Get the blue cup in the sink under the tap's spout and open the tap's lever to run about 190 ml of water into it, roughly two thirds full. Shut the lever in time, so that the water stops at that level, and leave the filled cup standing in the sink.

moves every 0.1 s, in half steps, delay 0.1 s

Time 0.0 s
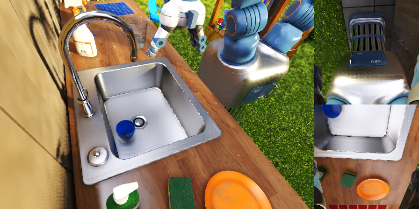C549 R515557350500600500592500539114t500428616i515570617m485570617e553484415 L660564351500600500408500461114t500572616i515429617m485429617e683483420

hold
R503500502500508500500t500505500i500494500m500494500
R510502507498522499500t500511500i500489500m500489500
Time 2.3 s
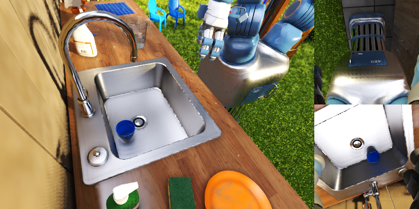C549 R539563367491598485496485401098t500439616i515560617m485560617e577481439 L660564351500600500408500461114t500572616i515429617m485429617e683483420

hold
R504502488497504493500
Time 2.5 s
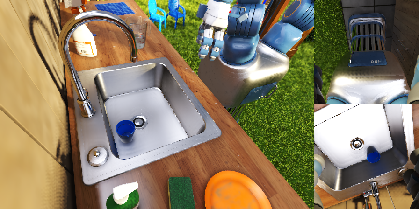C549 R539563367491598485497485401098t500439616i515560617m485560617e577481439 L660564351500600500408500461114t500572616i515429617m485429617e683483420

R512506469491512484500
R516510445484522474500
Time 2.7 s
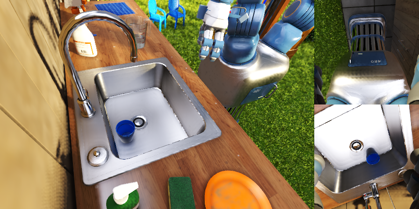C549 R540564365495598483494483402098t500439616i515560617m485560617e576481439 L660564351500600500408500461114t500572616i515429617m485429617e683483420

R519512423476532464500
R514512413474540460500
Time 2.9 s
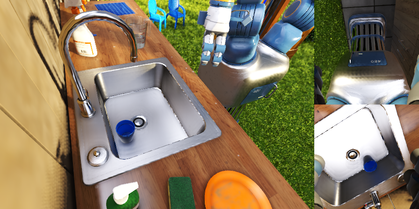C549 R542565358504597477482478404098t500439616i515560617m485560617e573481436 L660564351500600500408500461114t500572616i515429617m485429617e683483420

R503510407474546460500
R488510409475548463500
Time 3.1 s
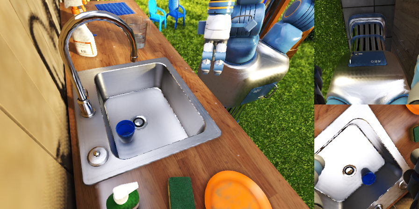C549 R543566348514593466463473411098t500439616i515560617m485560617e568481430 L660564351500600500408500461114t500572616i515429617m485429617e683483420

R476510412477550467500
R462514418480554469500
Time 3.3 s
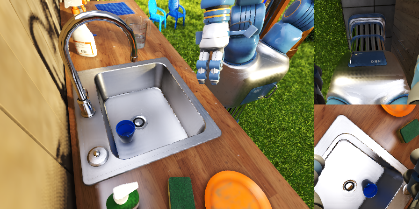C549 R541567338519587455443472422098t500439616i515560617m485560617e563481424 L660564351500600500408500461114t500572616i515429617m485429617e683483420

R452518422483558471500
R441524430484560474500
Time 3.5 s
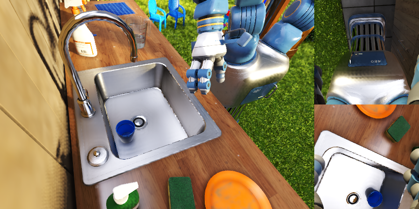C549 R537569329518582446425475438098t500439616i515560617m485560617e559482417 L660564351500600500408500461114t500572616i515429617m485429617e683483420

R432530440486560478500
R425536453491562482500
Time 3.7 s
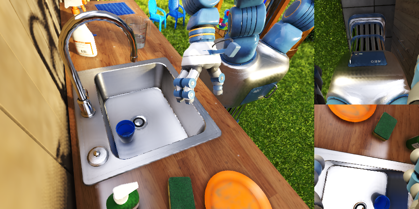C549 R530572322513577438411481458098t500439616i515560617m485560617e557483409 L660564351500600500408500461114t500572616i515429617m485429617e683483420

R420542464494562481500
R416550473495562482500
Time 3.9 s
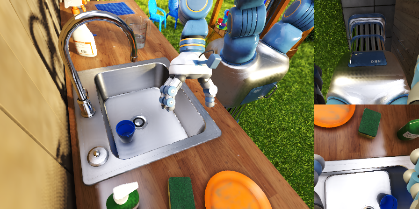C549 R522577317503575434403487480098t500439616i515560617m485560617e556484401 L660564351500600500408500461114t500572616i515429617m485429617e683483420

R415558485499564484500
R416562498502564487500e486532432
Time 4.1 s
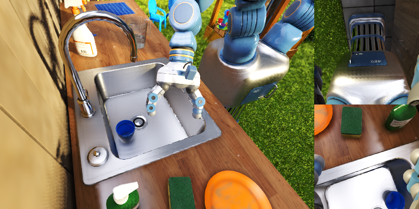C549 R513583314493575434400494503098t500439616i515560617m485560617e555487392 L660564351500600500408500461114t500572616i515429617m485429617e683483420

R418566509505564486500
R424572522506564485500
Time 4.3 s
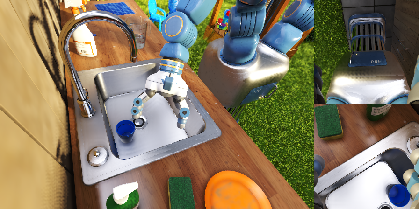C549 R504590314482576438404499527098t500439616i515560617m485560617e554490384 L660564351500600500408500461114t500572616i515429617m485429617e683483420

R431576530507564486500
R437578539509564487500
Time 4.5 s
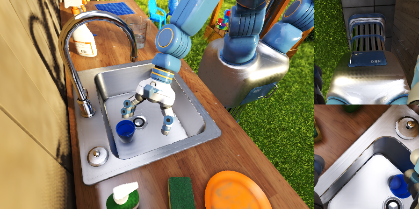C549 R496598317472579446413504550098t500439616i515560617m485560617e552494377 L660564351500600500408500461114t500572616i515429617m485429617e683483420

R445580547511564488500
R455582554511564488500
